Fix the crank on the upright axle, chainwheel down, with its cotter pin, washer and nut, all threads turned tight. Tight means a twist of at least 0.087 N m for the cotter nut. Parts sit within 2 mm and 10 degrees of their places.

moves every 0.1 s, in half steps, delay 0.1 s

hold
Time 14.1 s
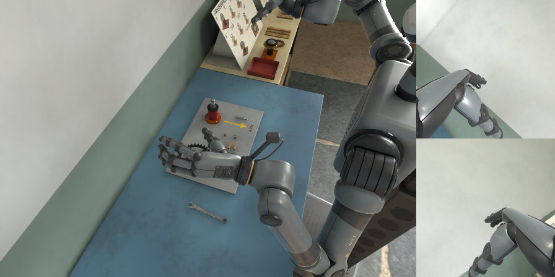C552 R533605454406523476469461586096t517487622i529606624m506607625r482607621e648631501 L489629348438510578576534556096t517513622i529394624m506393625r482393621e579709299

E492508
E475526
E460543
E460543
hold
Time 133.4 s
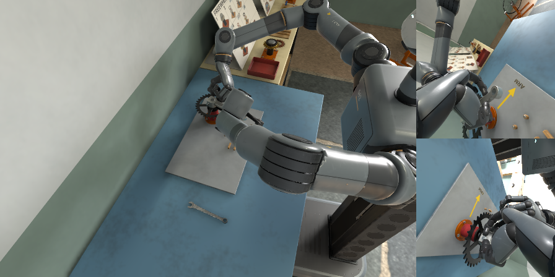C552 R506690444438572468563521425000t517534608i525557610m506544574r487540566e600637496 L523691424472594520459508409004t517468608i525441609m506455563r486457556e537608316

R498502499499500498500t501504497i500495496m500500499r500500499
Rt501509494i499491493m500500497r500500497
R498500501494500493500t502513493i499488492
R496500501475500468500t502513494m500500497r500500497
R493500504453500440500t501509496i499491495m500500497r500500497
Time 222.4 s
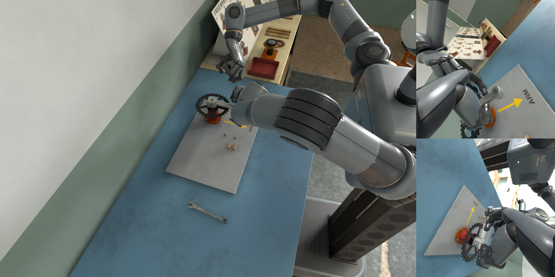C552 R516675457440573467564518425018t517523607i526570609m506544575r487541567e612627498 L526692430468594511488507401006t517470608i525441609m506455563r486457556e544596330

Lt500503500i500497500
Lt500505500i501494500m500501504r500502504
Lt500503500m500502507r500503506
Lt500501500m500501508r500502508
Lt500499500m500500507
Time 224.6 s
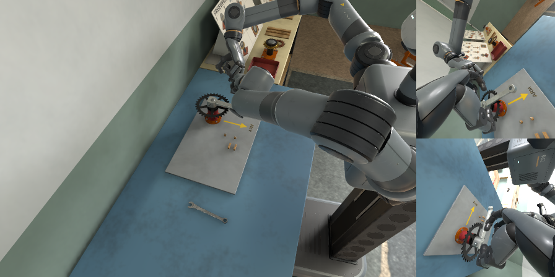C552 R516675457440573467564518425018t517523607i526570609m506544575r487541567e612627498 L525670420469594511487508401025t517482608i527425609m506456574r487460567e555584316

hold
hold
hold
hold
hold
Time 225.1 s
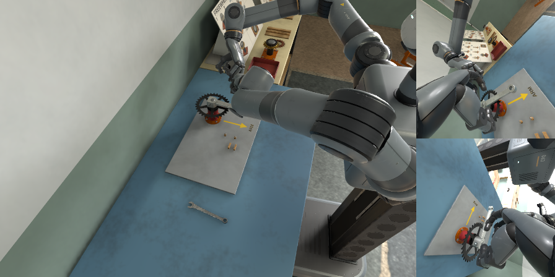C552 R516675457440573467564518425018t517523607i526570609m506544575r487541567e612627498 L525671420469594511487508401025t517482608i527425609m506456574r487460567e555584317

hold
hold
hold
hold
hold
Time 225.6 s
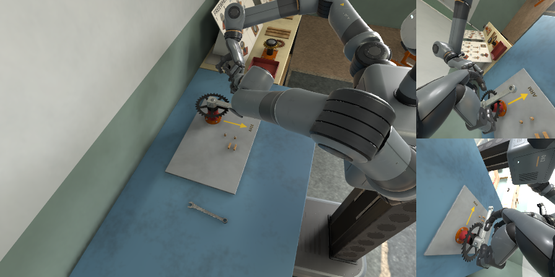C552 R516675457440573467564518425018t517523607i526570609m506544575r487541567e612627498 L525671420469594511487507401025t517482608i527425609m506456574r487460567e555584317

done
